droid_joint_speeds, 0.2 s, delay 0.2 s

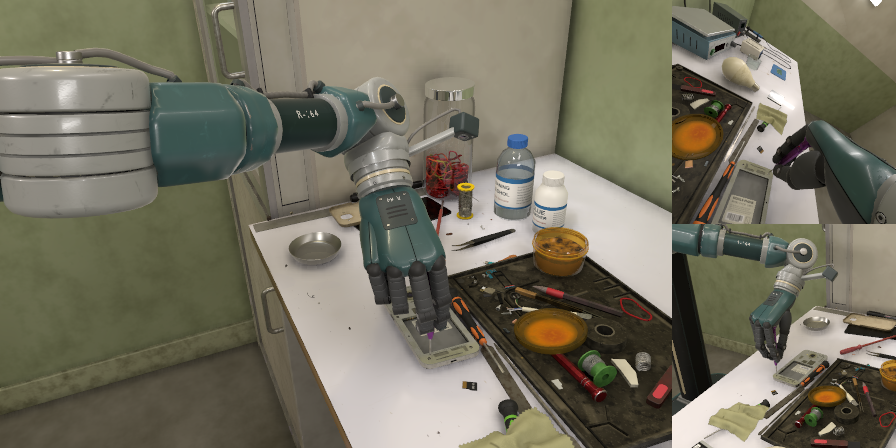R joints 92 37 -108 72 63 -104 139, 620 -333 63, 7 -14 -99, -22 -97 12, 0, tips 16 40 125, 25 53 126, 6 53 125, -10 41 61, -22 40 55. Torso joints 583. Camera 398 -757 447, 26 83 -49, 94 -33 -8

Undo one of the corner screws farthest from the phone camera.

[-0.02, -0.01, 0.00, 0.00, -0.01, 0.01, 0.02, 1.00, 0.000, 0.000, 0.000, 0.000, 0.000, 0.000, 0.000, 0.000, 0.000, 0.000, 0.000, 0.000, 0.000, 0.000, 0.000, 0.000]
